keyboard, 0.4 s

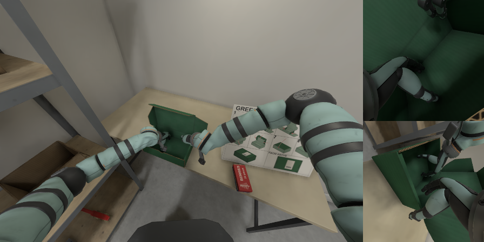R 57 528 377, 33 82 48, -89 10 44, 60, tips 13 3 105, 18 75 106, 3 76 105. L -91 600 414, 0 100 1, -40 1 -92, 70, tips 12 3 104, 18 -80 106, 3 -80 104. Base. Head -3 39. Camera 614, 0 71 71, 100 -1 0

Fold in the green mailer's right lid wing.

R> d17 r38 s29 k2 e6 j10 x1 L> middle 1 -1 1
